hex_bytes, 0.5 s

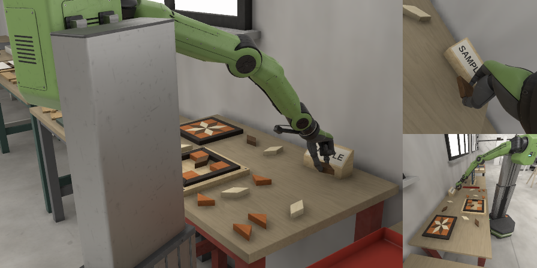R 369 618 1368, 24 96 -15, 62 -3 78, 19, tips 15 23 124, 14 69 125, 6 44 63, -10 42 56. Base. Camera 683, -1 34 94, 100 4 0

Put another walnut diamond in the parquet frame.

A1997D69754567192CF7A800800800800800800800800800800800800800800800
